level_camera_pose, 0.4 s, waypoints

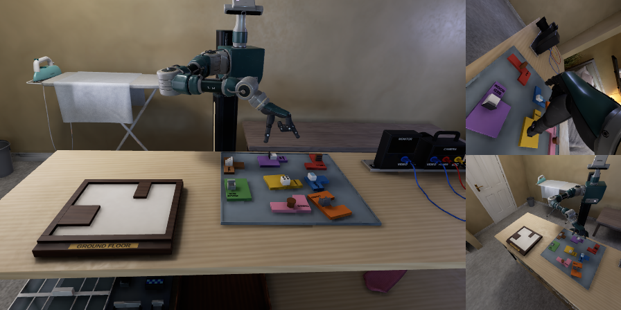R 198 396 934, 18 94 -30, 98 -17 5, 72, tips 15 -12 123, 15 106 124, 6 44 74, -10 41 66, -21 39 60. Base. Camera 531, 2 45 89, 100 -4 0
R549599484518594470598483505072t500500500i500500500m500500500r500500500l500500500 B500500500

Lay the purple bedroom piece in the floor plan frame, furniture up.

R546597498500600500600500507072
